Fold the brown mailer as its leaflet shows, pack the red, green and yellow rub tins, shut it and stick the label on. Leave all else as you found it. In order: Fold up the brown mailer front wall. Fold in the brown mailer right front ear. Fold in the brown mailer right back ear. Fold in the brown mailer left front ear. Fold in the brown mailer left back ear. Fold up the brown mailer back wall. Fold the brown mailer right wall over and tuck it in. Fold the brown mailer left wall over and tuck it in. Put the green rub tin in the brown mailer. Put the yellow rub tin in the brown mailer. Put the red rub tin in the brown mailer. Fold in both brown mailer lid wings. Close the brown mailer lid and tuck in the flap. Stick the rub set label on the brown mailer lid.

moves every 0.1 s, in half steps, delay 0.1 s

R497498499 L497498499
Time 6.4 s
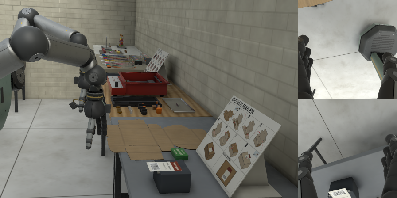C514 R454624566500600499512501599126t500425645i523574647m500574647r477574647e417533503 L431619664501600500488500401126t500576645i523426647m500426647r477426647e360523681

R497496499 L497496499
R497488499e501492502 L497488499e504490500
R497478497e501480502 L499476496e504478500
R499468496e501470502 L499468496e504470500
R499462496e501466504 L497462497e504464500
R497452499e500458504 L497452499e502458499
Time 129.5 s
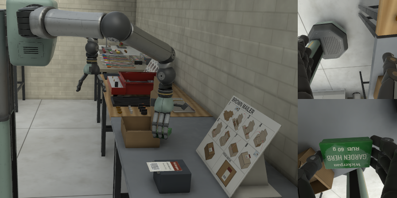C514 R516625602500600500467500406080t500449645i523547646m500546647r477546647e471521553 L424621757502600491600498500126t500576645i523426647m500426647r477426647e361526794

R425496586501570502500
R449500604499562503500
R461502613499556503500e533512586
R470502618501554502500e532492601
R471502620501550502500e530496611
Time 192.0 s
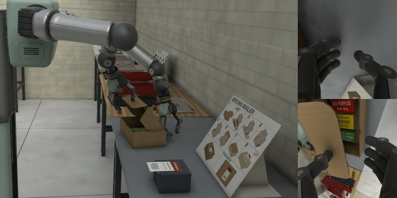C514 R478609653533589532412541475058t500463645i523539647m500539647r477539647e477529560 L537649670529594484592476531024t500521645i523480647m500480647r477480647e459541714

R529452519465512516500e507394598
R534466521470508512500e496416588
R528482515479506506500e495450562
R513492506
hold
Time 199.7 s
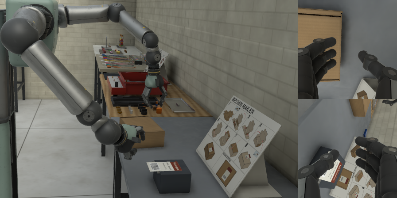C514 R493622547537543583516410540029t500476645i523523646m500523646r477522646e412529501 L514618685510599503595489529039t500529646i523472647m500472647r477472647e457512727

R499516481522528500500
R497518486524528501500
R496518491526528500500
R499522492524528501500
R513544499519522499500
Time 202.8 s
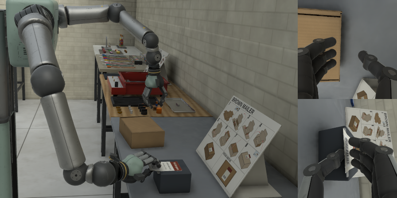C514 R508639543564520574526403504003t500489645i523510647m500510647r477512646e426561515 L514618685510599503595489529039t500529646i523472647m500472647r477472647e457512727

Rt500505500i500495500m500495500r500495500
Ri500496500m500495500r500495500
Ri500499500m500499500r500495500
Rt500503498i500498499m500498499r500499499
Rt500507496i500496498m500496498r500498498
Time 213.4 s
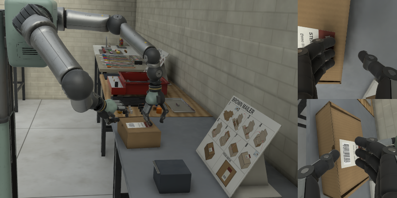C514 R472628654551548572561421510028t500477645i523522646m500522646r477522647e446567531 L515634665508600502595492530042t500529645i523470647m500470647r477470647e461527708

R501500502 Lm500506500r500505500
Li500505500m500507500r500499500
R485510491500496496500t500499500i500501500m500501500r500501500 Lr500497500
R458530472502492488500
R450546462502490484500e465518484 Lm500508500r500497500
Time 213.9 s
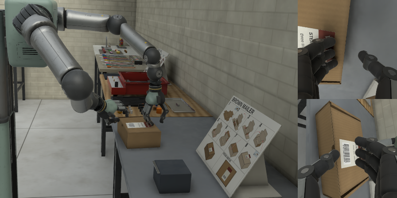C514 R471629653550547572560420511028t500477645i523522646m500522646r477522647e445567530 L515634665508600503595492530041t500529645i523471646m500470646r477475647e461527707

R465552471503488481500r500501500e477518496 Li500505500
R493556488503492486500 Li500505500r500497500
R519560503502496495500
R525548509 L495514504500504496500i500505501m500501501
R521522509500500500500 L479512496500508496500m500499501
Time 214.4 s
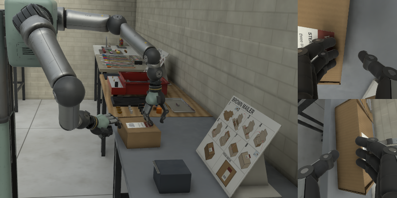C514 R465643647550539577548413513029t500476645i523523646m500523647r477523647e440573531 L515634666508600503595491530034t500529645i523471646m500477646r477472646e461527707

R513504506 L468510491500508496500m500497501r500498501
R510498504 L467508492m500494501
R512498504r500503501 L465506493i500496502m500491501r500494502e501494508
R512500504r500504502 L463506493i500494502m500490501r500493502
Rr500505502 L462506492i500493502m500490501r500493502
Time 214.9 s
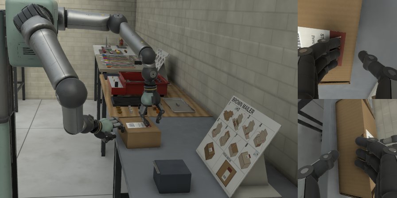C514 R468646649550539578548413513030t500476645i523523646m500523647r477520645e440574532 L509635664510599503596490526033t500529645i523479646m500478646r477475646e461525710

R508500503r500506502 L460506492i500492502m500492502
L458508491i500492502m500493502r500494502
Rr500507503 L456508492i500491501
Rr500508503 L456508492i500491501r500494501
L458508491m500495501r500495501
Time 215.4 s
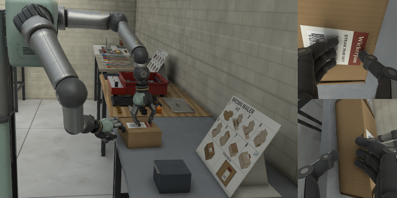C514 R469646649550539577548413513030t500476645i523523646m500523647r477520645e440574533 L499635661510599503596489526040t500529645i523474647m500472647r477472647e461524714

Rr500509503 L458508491i500493501
L460508492
Rr500509503 L465508495
L473508498
Rr500509502 L483502500r500497501
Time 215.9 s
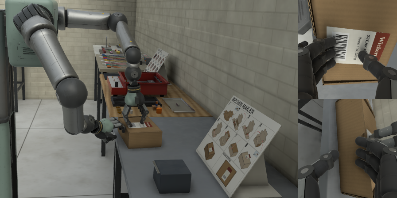C514 R469646648550539577548413513030t500476645i523523646m500523647r477521647e440574533 L490635658510599503596489526041t500529645i523471647m500471647r477471647e461524715

Rr500509502 L497494503m500497501
R487488499t500496500i500504500m500504500r500512501 L507466512i500498500m500499500r500498501
R452476487t500493500i500507500m500507500r500513500 L509426527i500502499m500503499r500502499
R443462477t500490500i500510500m500510500r500509498e484482470 L500408537t500504499i500501499m500500499r500500499e488434539
R467448472t500488500i500511500m500511500e492466464 L490416545t500507499i500497499m500496499r500496499
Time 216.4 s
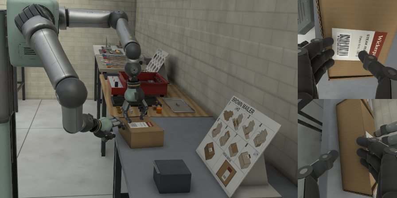C514 R464643647549540577549414513038t500472645i523527646m500527647r477535648e438572529 L491625662510599503596489526042t500529645i523468647m500469647r477469647e459515721

R497434460t500487500i500512500m500512500r500504499e491444452 L484430556t500510500i500493500m500492500r500492500
R511424446t500487500i500512500m500512500r500507500e484424438 L480442568t500512500i500490500m500490500r500490500
R517410431t500487500i500512500m500512500r500509500e468402425 L476448581t500513500i500489500m500489500r500489500
R519394415t500487500i500512500m500512500r500511500e442378415 L471452589t500513500i500488500m500488500r500488500
R514410428t500489500i500511500m500511500r500510500 L463460601t500513500i500488500m500488500r500488500
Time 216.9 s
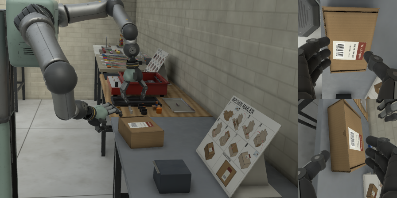C514 R464625634550539577549414513068t500457645i523542647m500542647r477543647e433556515 L487609677511599503596489526064t500541645i523460647m500460647r477460647e453505736

R504458468t500492500m500507500 L459472612t500510500i500491500m500491500r500491500
L466484591
L486496545
L499500509
hold
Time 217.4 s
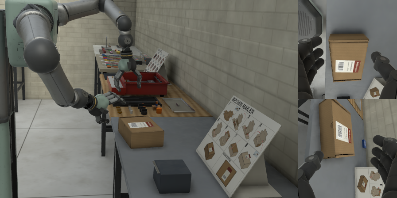C514 R466613625550539577549414513089t500446645i523553647m500553647r477552647e425542507 L480602701511599502596489526088t500554645i523448647m500448647r477448647e439501756

hold
hold
R494498502
R494498502 L494498502
L496498501
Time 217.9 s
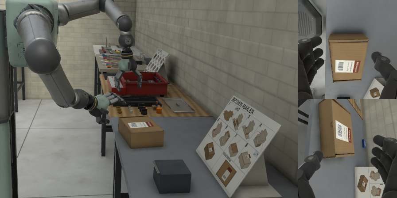C514 R466613624550539577548413513089t500446645i523553647m500553647r477552647e425542507 L480602700510599503596489526089t500554645i523448647m500448647r477448647e439501756

hold
hold
R496498500
hold
hold
hold
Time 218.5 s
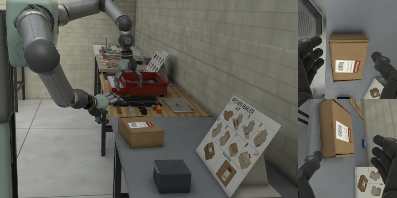C514 R465613624550539577549413513089t500446645i523553647m500553647r477552647e424542507 L480602700510599503596489526089t500554645i523448647m500448647r477448647e439501756

hold
hold
hold
hold
hold
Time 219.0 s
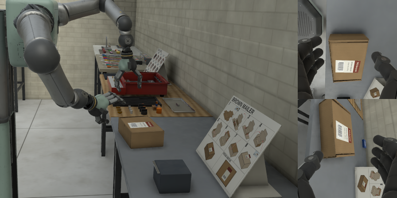C514 R465613624550539577549413513089t500446645i523553647m500553647r477552647e424542507 L480602700510599503596489526089t500554645i523448647m500448647r477448647e439501756

hold
hold
hold
hold
hold
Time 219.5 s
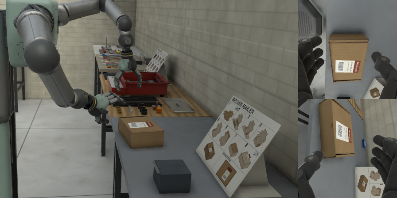C514 R465613624550539577549413513089t500446645i523553647m500553647r477552647e424542507 L480602700510599503596489526089t500554645i523448647m500448647r477448647e439501756

done
